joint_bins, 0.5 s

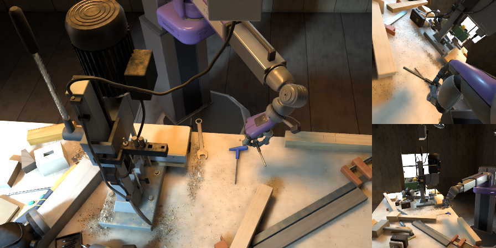R joints 12 88 212 -35 -97 105, 691 -248 109, 2 0 -100, -48 -88 -1, 0, tips 18 37 104, 19 56 104, 7 32 74, -8 29 68, -17 30 59. Torso joints 686. Camera 1225 -795 1174, -56 31 -77, 59 80 -10

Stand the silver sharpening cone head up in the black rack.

140 146 105 105 163 52 0 128 129 128 128 127 127 128 129 126 128 128 126 128 128 128 128
